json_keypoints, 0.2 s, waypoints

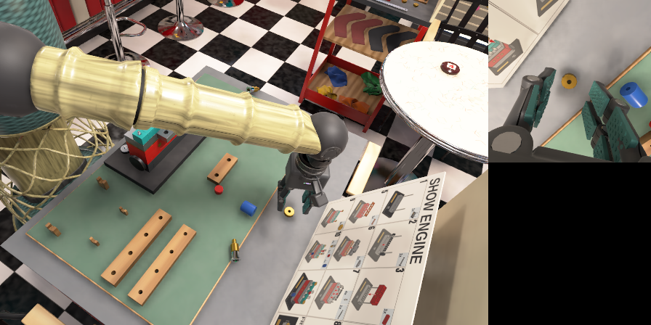R 903 142 67, -1 0 -100, -87 -50 1, 48. Base. Camera 970 -282 724, -27 54 -80, 82 56 10
{"arm": {"points": [904.0, 142.0, 186.8, 932.4, 158.5, 66.5, 873.5, 124.7, 67.1]}, "base": [0.0, 0.0, 0.000]}

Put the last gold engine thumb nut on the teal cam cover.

{"arm": {"points": [903.0, 141.9, 178.5, 932.7, 158.4, 58.5, 873.8, 124.6, 58.5]}, "base": [0.0, 0.1, 0.000]}
